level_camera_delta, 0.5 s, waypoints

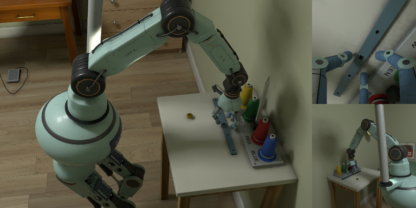R 292 1169 1072, 0 100 0, 99 0 13, 50, tips 0 -33 147, 28 16 147, -29 17 146. Base. Camera 1198, 0 71 71, 100 0 0

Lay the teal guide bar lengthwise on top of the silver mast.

R500520500500500499496t500505500i495497500m505497500
